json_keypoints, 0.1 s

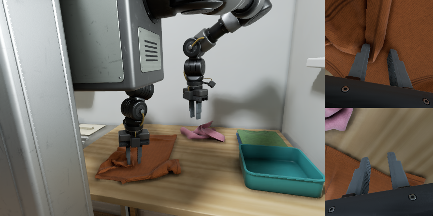R 498 -208 155, 0 0 -100, -66 -75 0, 28. L 294 7 24, 0 9 -100, 53 -84 -8, 29. Base. Camera -300 -298 388, 93 28 -24, 28 -96 -5
{"right": {"points": [498.4, -208.3, 274.9, 514.3, -190.2, 154.9, 482.6, -226.2, 154.9]}, "left": {"points": [294.8, -4.5, 143.9, 307.4, -14.1, 22.5, 281.5, 27.2, 26.4]}, "base": [0.0, 0.0, 0.000]}

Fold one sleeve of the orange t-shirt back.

{"right": {"points": [483.3, -216.6, 277.7, 496.9, -198.0, 157.5, 468.5, -236.7, 157.9]}, "left": {"points": [297.0, -3.2, 145.1, 310.1, -17.8, 23.9, 282.6, 26.1, 26.8]}}
